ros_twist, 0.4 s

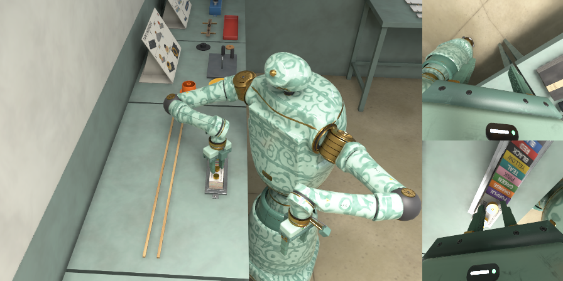R 323 -126 73, 0 0 -100, -100 -5 0, 34. L 400 369 162, 0 0 -100, 100 0 0, 73. Base. Camera 1103 860 1251, -47 -62 -64, -80 60 1

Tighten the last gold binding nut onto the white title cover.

right_twist: {linear: {x: 0.012, y: -0.040, z: 0.096}, angular: {x: 0.00, y: 0.00, z: 0.02}}
right_gripper: {position: 0.034}
left_twist: {linear: {x: 0.000, y: 0.000, z: 0.000}, angular: {x: 0.00, y: 0.00, z: 0.00}}
left_gripper: {position: 0.073}
cmd_vel: {linear: {x: 0.000, y: 0.000}, angular: {z: 0.000}}
